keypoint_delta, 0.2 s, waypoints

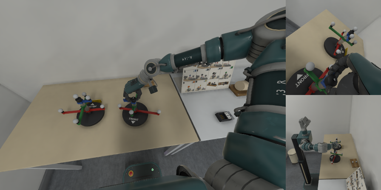R -53 447 319, 0 100 0, -100 0 -8, 21, tips 14 28 124, 24 63 126, 6 65 125, -10 43 56, -22 42 51. Base. Head -8 52. Camera 631, 0 79 61, 100 0 0

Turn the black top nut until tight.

R500500499487500501515500502t501506499i499496499m500497499r500500500l500500500 B500500500 E500500
